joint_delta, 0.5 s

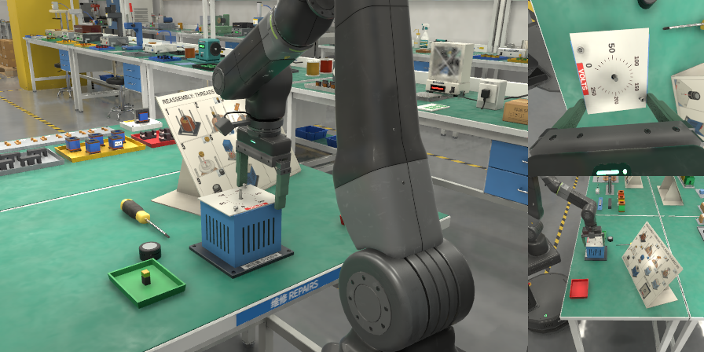R joints 43 23 96 1 56 -97, 335 -343 120, 7 -5 -100, 81 -58 8, 110. Torso joints 347. Base. Camera 86 553 469, 25 -91 -32, -96 -26 1

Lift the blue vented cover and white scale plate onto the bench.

R502489529505445495499 B500500500
